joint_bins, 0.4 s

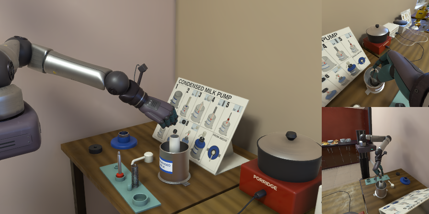R joints -65 92 -74 113 131 31 10, 603 13 215, 56 24 -79, 39 -92 0, 3, tips 15 34 124, 16 59 125, 7 45 62, -10 42 56, -22 42 51. Torso joints 853. Base. Camera -54 -857 644, 55 77 -33, 81 -58 0

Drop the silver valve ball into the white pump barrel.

131 144 134 120 147 128 124 0 128 128 128 128 128 128 128 128 128 128 128 128 128 128 128 128 128 128 128
